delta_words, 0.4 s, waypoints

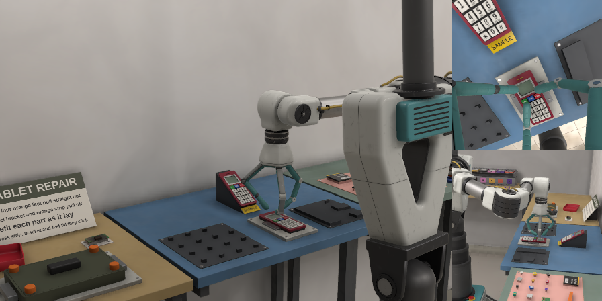R 123 595 1531, 0 100 -1, 92 0 -38, 33, tips 0 -24 168, 20 11 168, -19 11 168. Base. Camera 608, 0 26 97, 100 1 0

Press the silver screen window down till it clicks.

R right 12 up 77 near 17 ccw 20 open 20t500488514i511507514m488507514 B500500500
